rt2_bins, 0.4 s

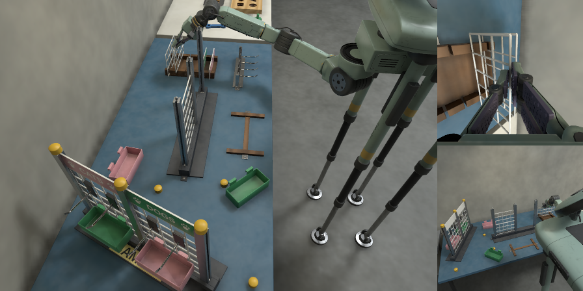R 959 -332 161, 70 1 -71, 71 0 70, 4. Base. Camera 598 973 931, 8 -66 -75, -99 -12 0

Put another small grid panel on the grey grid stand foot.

0 119 155 190 128 128 128 255 128 128 128
